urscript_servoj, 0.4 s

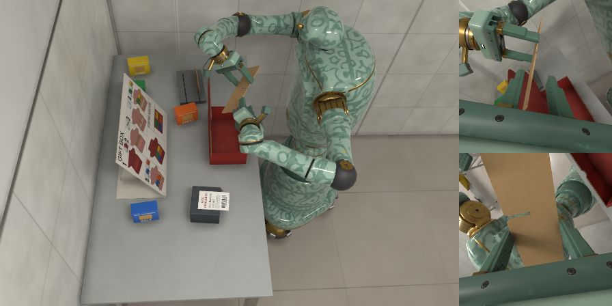R joints 104 -5 -64 60 -107 144 -30, 382 87 1199, -64 24 -73, 59 -45 -67, 69. L joints -10 105 26 115 -23 73 -150, 384 220 1220, -2 -96 -28, -64 22 -73, 33. Torso joints 308. Base. Camera 563 1187 2352, -8 -56 -83, -100 6 5
servoj([1.8232, -0.0833, -1.1186, 1.0549, -1.8761, 2.5138, -0.5187]) # right
rq_move(95) # right
servoj([-0.1701, 1.8270, 0.4577, 2.0024, -0.4096, 1.2776, -2.6218]) # left
rq_move(178) # left
set_torso([0.308])
set_base([0.000, 0.000, 0.0000])

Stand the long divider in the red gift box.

rq_move(113) # right
servoj([-0.2940, 1.9157, 0.5069, 2.0360, -0.2946, 1.1273, -2.6724]) # left
rq_move(222) # left
set_base([0.000, 0.000, 0.0001])
